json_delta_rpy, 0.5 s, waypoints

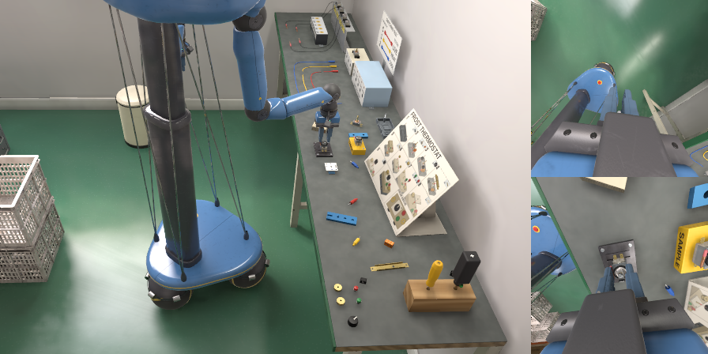R 403 -375 61, 0 0 -100, 67 -74 0, 24. L 309 407 135, 0 0 -100, 96 -27 0, 13. Base. Camera -1025 -1160 1246, 60 46 -66, 63 -77 4

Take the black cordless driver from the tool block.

{"right": {"position": {"x": -5.3, "y": -13.2, "z": 36.0}, "rotation": {"roll": 0.0, "pitch": -0.2, "yaw": -20.3}, "grip": 0.68}, "left": {"position": {"x": 0.0, "y": 0.1, "z": 0.0}}}
